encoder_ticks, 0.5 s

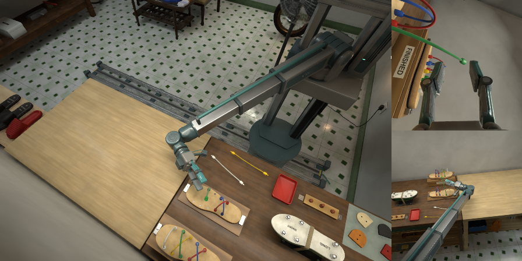R joints 28 78 197 197 94 -92 -31, 891 -194 174, 46 89 7, -32 9 94, 42. Torso joints 638. Base. Camera 1109 -62 947, -45 -31 -84, -55 84 -1
2369,2940,197,197,3118,1005,1699,42,638,0,0,2048

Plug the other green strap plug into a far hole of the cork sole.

2348,2937,235,235,3168,845,1391,42,638,0,0,2048
